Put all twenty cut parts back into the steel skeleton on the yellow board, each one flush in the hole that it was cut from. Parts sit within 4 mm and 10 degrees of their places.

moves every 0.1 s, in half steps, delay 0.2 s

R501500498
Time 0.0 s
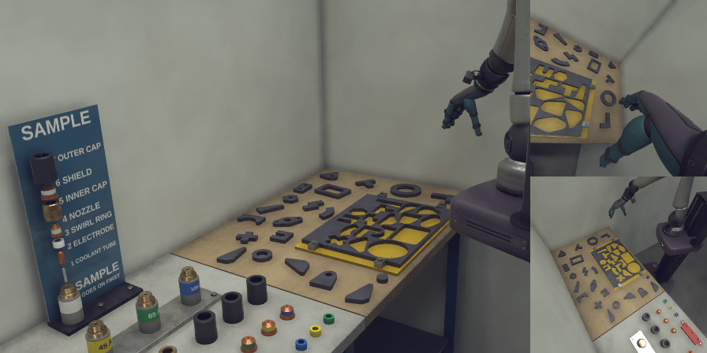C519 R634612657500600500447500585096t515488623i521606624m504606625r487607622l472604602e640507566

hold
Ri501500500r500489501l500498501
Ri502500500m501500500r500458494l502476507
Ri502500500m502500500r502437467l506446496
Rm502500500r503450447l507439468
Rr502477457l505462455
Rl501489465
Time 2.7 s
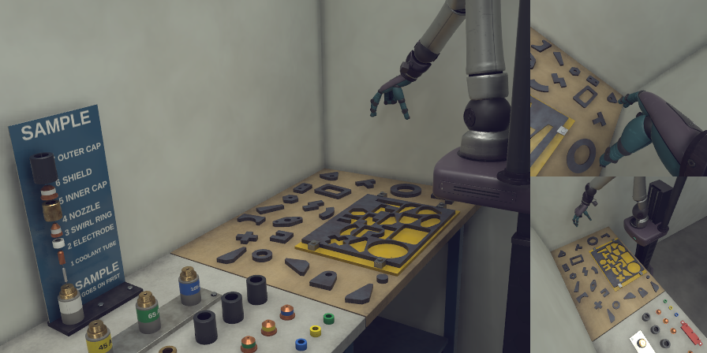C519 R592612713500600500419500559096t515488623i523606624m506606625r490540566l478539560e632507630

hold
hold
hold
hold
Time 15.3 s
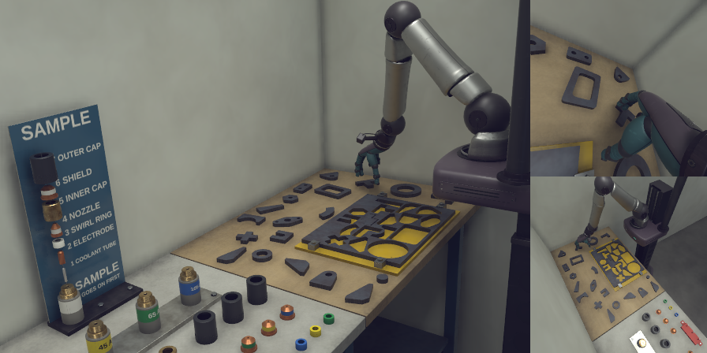C519 R576667719500600500459500591088t515495624i524598625m506598625r490540566l478539560e591533660

R508534546503518499500
R504528517503510499500
hold
hold
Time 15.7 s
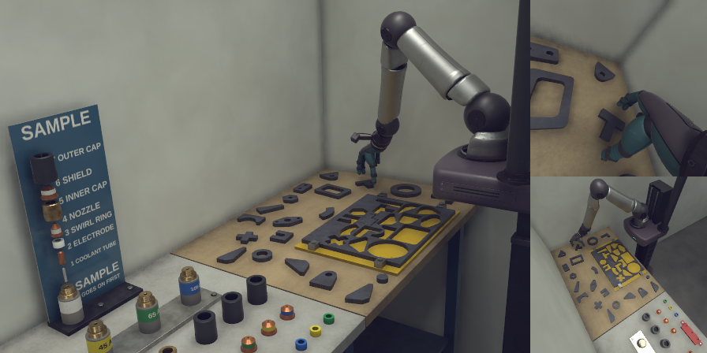C519 R578672732500600500472500596088t515495624i524598625m506598625r490540566l478539560e589541667

hold
hold
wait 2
R501498496
hold
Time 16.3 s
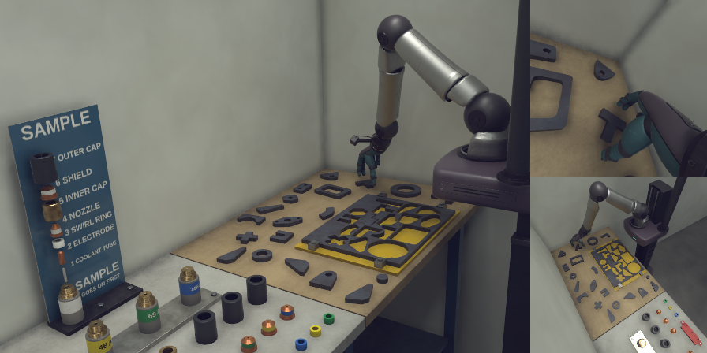C519 R578673733500600501473499596088t515495624i524598625m506598625r490540566l478539560e587543667

hold
hold
R500518500499502502500t500506500i500494500m500494500
R499534502t500512500i500487500m500488500e479534509
R500532500t500512500i500488500m500488500e479532509
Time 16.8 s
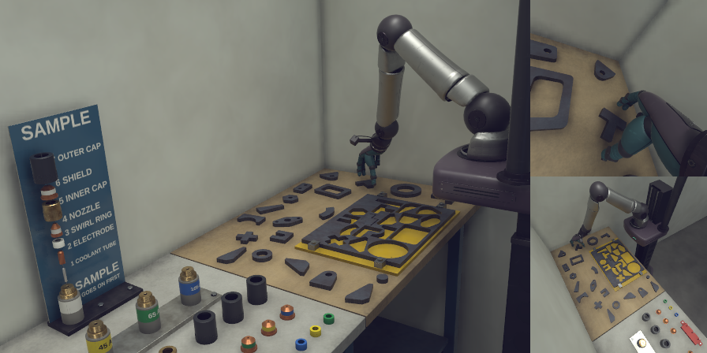C519 R578673732500600501473499596088t515496624i524598625m506598625r490540566l478539560e587543666

R500514500t500511500i500488500m500488500e487516501
Rt500511500i500488500m500488500e496502499
Rt500511500i500490500m500489500
Rt500499500i501500500m500499500
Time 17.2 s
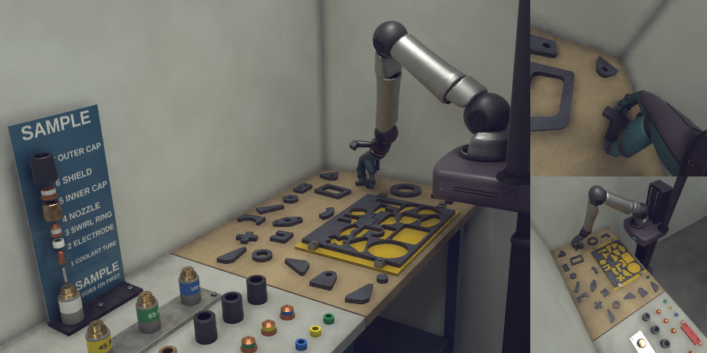C519 R577677733499600501474499597061t515508624i524584625m506585625r490540566l478539560e584547668

Rt501512498i499496499m500496498r500500499l501501499
Rt502527495i499489498m499490496r500500497l501500497
R501496498t503537491i498483497m499484495l501500497
R501478498t502534492r500500497l501500497
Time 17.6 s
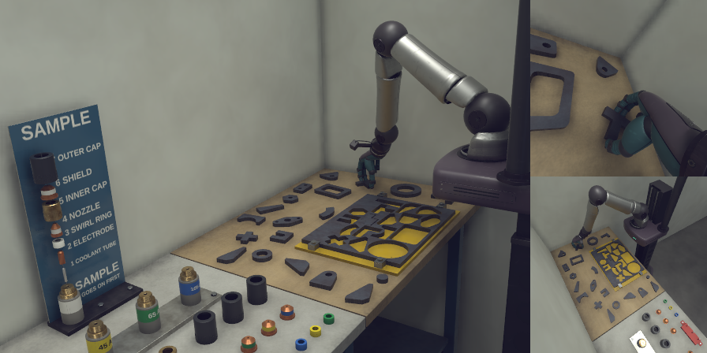C519 R577677733499600501474499597052t515512624i524579625m507579625r490540566l479539559e584547668

R501460492t502536490i498480496m500481495r500500497l501500497
R502442467500492500500r500500497
R503436435500484500500r500500497l500500498
R504450399500474500500
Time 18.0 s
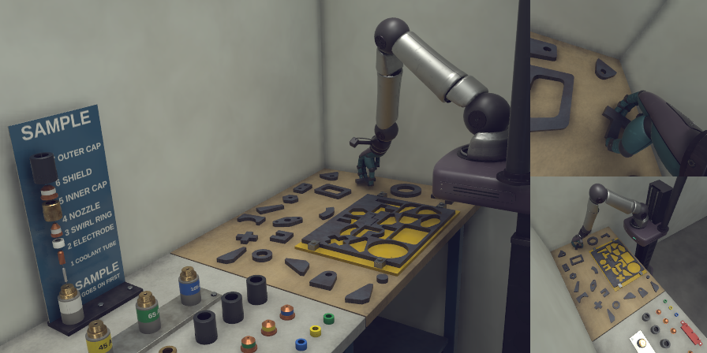C519 R577673732499600501474499597050t515514624i523579625m506579625r490540562l480539555e585545666

R507472376498468499500t502533492i499481497r500501497l500500498
R508492362498464499500t502532493i499482497m499483496l500501498
R507498359498462499500t502530493i499483497m499484496
R507498357498460499500t502529494i499484498r499501499l500501499
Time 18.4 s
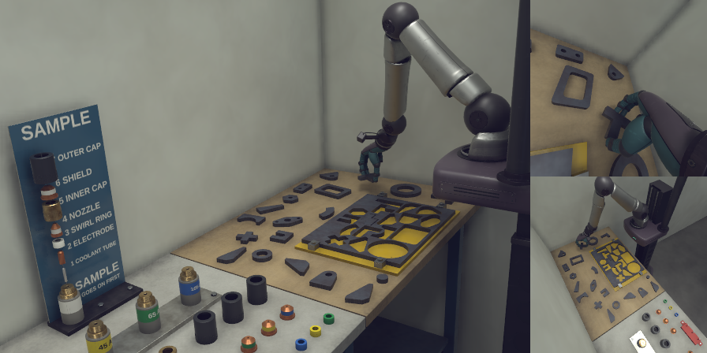C519 R578666715500600501460499592050t515514624i524579625m507579625r491540558l479539553e589534659

R507498357498460499500t502527495i499485498m500486497r499501499l500501499
R507498357498462499500t501526495i499486498
R507500359498462499500m500487497r500501499l500501499
R506502367498464499500t502526495i499487498
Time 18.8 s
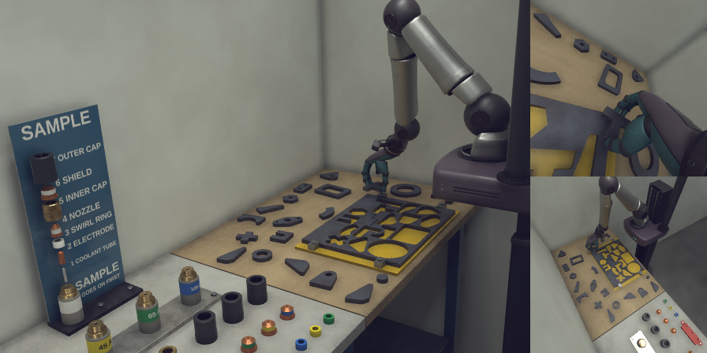C519 R579666691500600500440500580050t515513625i524578626m506578625r490541557l479541552e588530652

R504506382498464499500t502528494i499486497r500502499
R506516412498470499500t502529494i498485497m499486496
R504522446498478499500t502530493m499485496
R503520475t503531493
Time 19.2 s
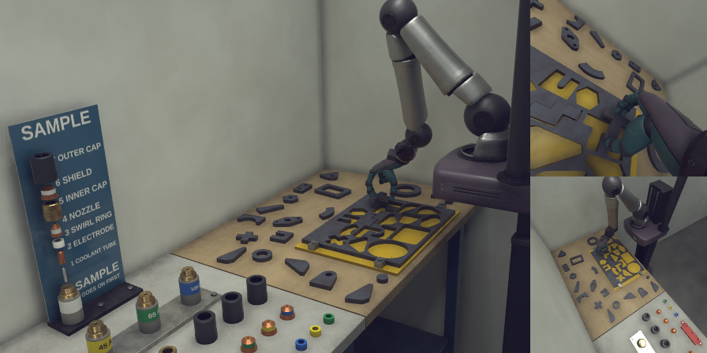C519 R579667669501600500424501565050t515513624i524578625m507578625r490543556l478542551e585529646

Ri499484497
R503502497499498502500
hold
hold
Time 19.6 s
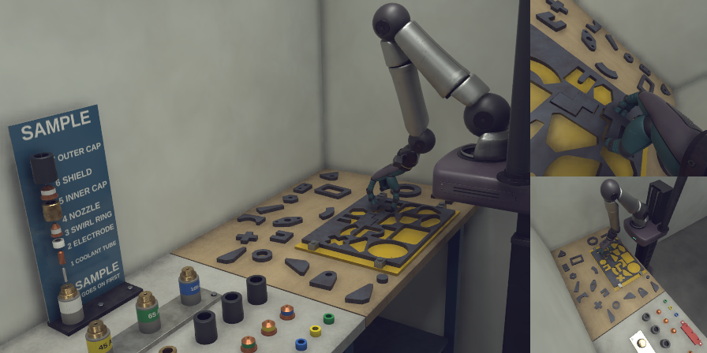C519 R579670664501600499420502560050t515513624i524578625m506578625r490543556l478542551e580534646

hold
R504504501
R504510501
R504514501e479522505
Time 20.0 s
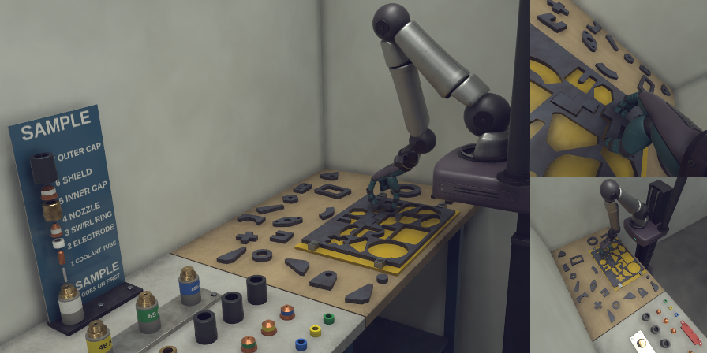C519 R579670664501600499420501559050t515513624i524578625m506578625r490543556l478542551e580534647

R502512501e480520501
Re487514499
R502502501
hold
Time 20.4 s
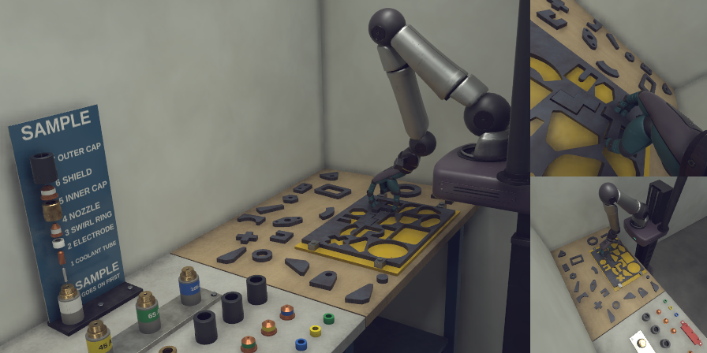C519 R580672664501600499420501559050t515513624i524578625m506578625r490543556l478542551e578537648

hold
Rt501516498i499492499m500493498
Rt499500500i499500500m500499500
Rt500498500i500502500m500502500
R502498501t500497500i500505500m500505500
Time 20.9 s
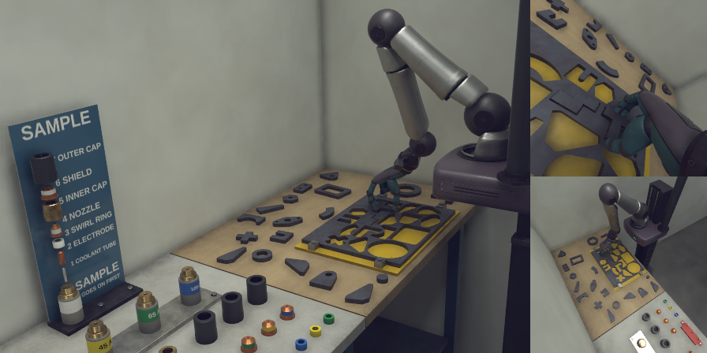C519 R579672664500600499420501559051t516513624i524578625m506578625r490543556l478542551e577537648

R502486501t500492499i500511500m500512500r500499502l500499501
R502476501t500481500i500526499m500526500r500496504l501497503
R503476499t500480499i500521500m500524500r500499505l501498505
Rt500486498i500511499m500515500r500499503
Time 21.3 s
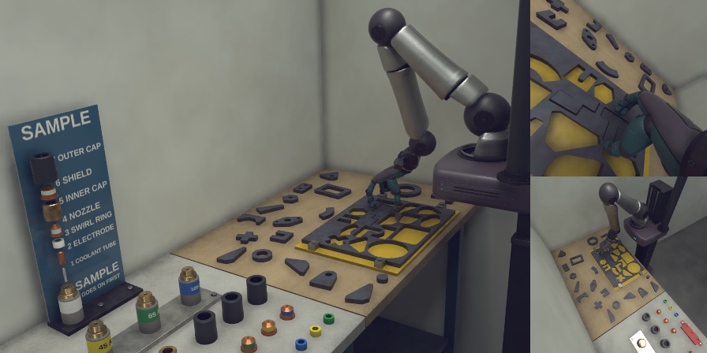C519 R579671665501600499420501559066t515505624i524586626m506587625r490542557l478541551e578537648

Ri500504499r500501504l500500502
Rr500501503l500500502
Rr500501503
Rr500500502l500500502
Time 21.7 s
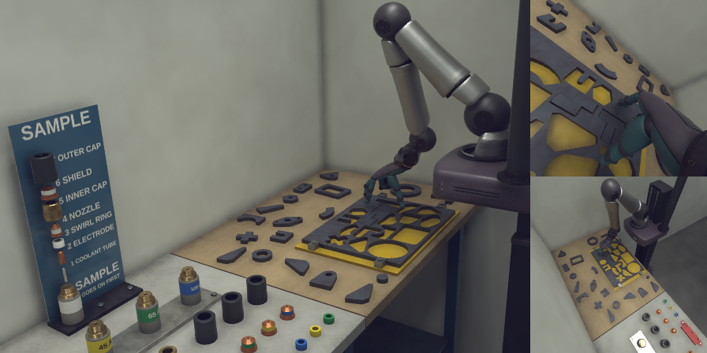C519 R579669664501600499420501560096t515488623i524603625m507607625r490541562l479539556e581533646

hold
Rr500499501l500500502
R504498501r500499501
Rl501500501
Rr500499501
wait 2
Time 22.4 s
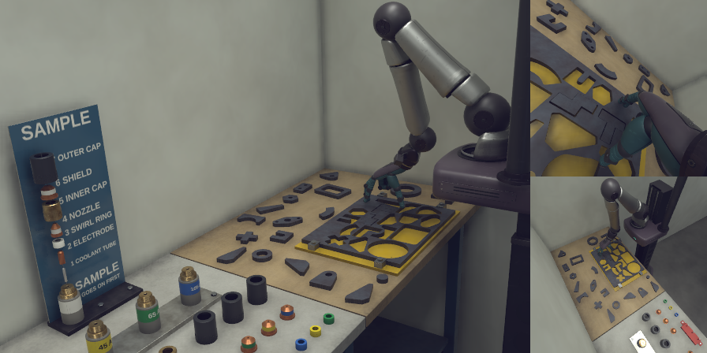C519 R580669665501600499420501559096t515487623i524606624m507607625r490541565l478539559e581533646

Ri500501500
Rt500494497i499508496m499504497r500500506l500500501
Rt500485492i498516491m499511493r498508526l500499515
Rt500480487i498521485m498519487r495543547l497519540
Rt499483487i498517487m498519486r498577536l492561539
Ri499510490r499576512l488583509
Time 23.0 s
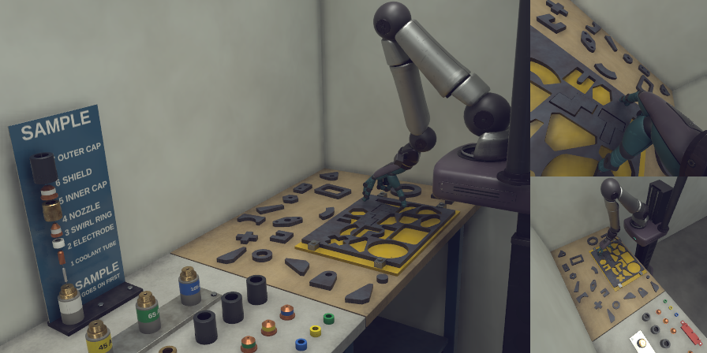C519 R580669665501600499420501559096t515478618i522615620m506614621r489542584l479537569e581533646

Rt500495495i500505494l492562488
Rt501498497m500502498l499527483
Rt501499499i500501499r500510494l501509490
R506494507t500504504i500495504m500495504r500500502l503500500
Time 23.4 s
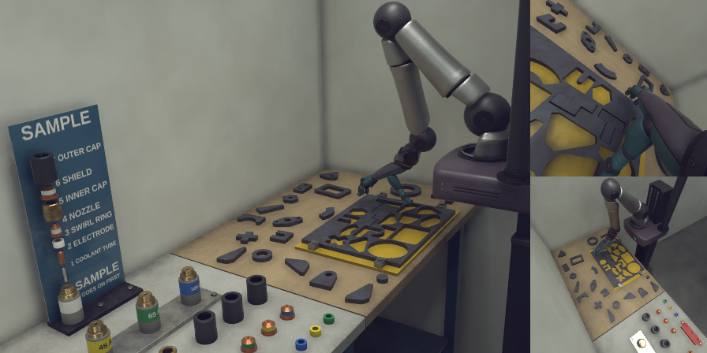C519 R580669665501600499420501559096t515464607i521629608m504630609r488623609l468619591e581533646

R511486517501502503500
R523482541i500495504m500495504
R536484569500504504500t500503502i500501500m500501500
R548492593500504506500t500505503i500498501m500499500
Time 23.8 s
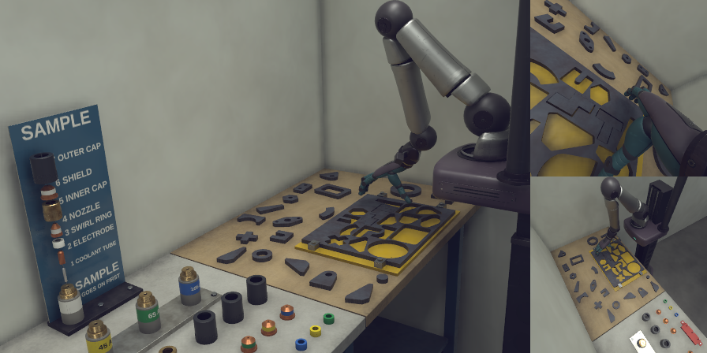C519 R580668666500600499420501560096t515467610i521625611m504626612r488625610l471621589e582532646

R554496606500506506500t500501501i500498502m500498502
R557498608500506506500t500502501i500497502m500498501
R557498608500506506500t500509505i500494503m500497502
R557498608500506506500t499500500i500499500m500500501
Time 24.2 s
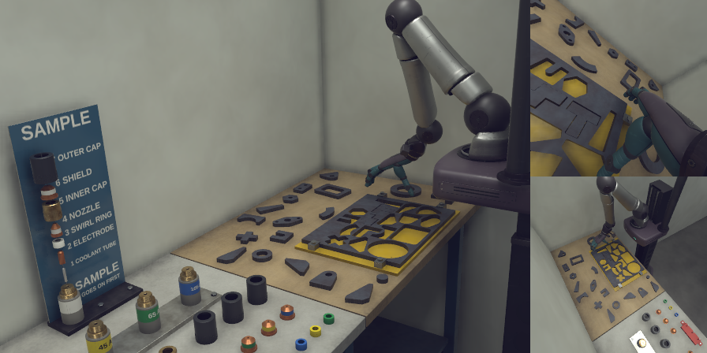C519 R588666681497600499421498562096t515471613i521623612m504624613r488624610l471620590e591531656

R557500608500506506500t500504503i500498502m500499501e545520556
R556504607502506507500t500495497i500503499m500501500
R553514602502506507500
R543524583
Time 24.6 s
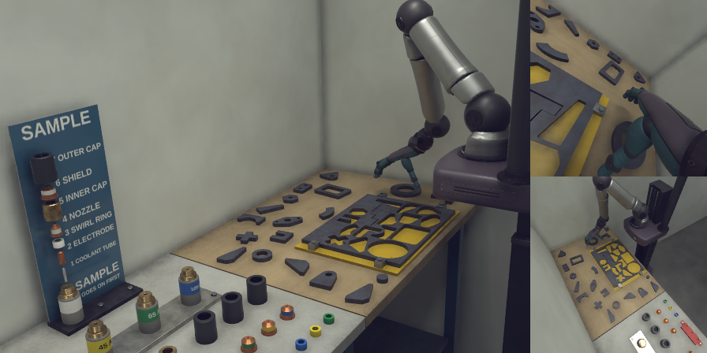C519 R597666700493600499424496565096t515475615i521621614m504623614r488624610l471620590e600533667

R531534554500504504500
R515532527
hold
R502508501
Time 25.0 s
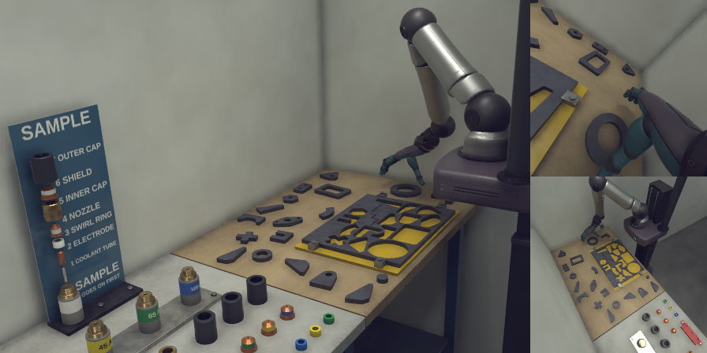C519 R604671713490600499426493566096t515471613i521623613m504624614r488624610l471620590e605540677

hold
hold
hold
hold
hold
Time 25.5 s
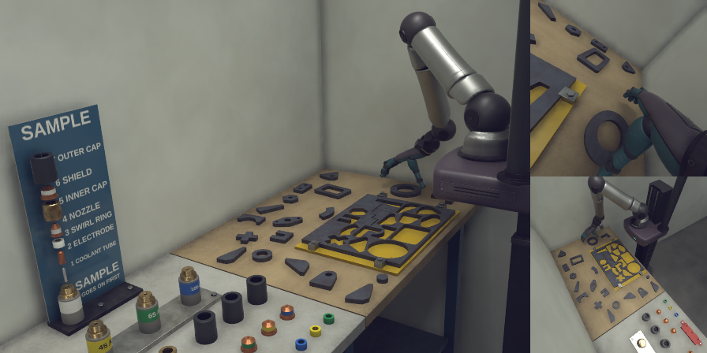C519 R604673714490600500426493567096t515471613i521623613m504624614r488624610l471620590e606542679

R501498498
R499498497
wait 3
R503512499
R503526499
R503532499500502500500
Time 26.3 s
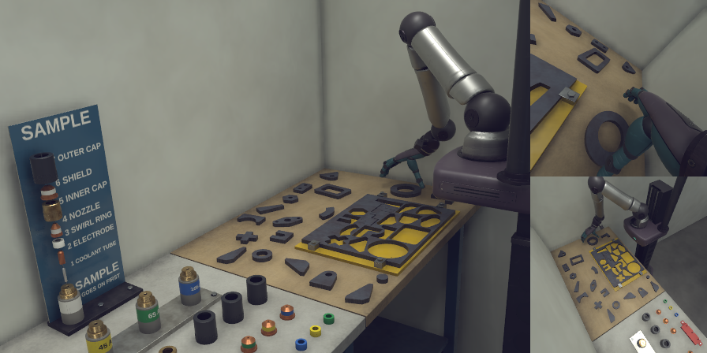C519 R604673714490600500426493567096t515471613i521623613m504624614r488624610l471620590e605542679

R501528498
hold
R501506498
hold
